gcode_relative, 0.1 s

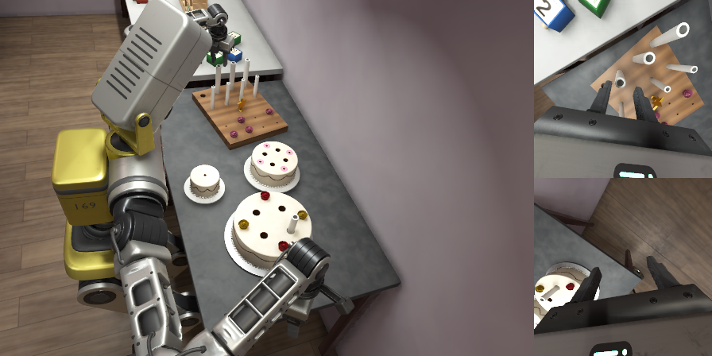R 360 -404 269, 12 -8 -99, -57 -82 0, 80. L 364 661 190, 12 16 -98, 82 -57 0, 39. Base. Camera 105 -681 1062, 26 62 -74, 96 -23 14

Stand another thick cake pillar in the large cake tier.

T2 G91 G1 X-0.9 Y2.0 Z-2.1
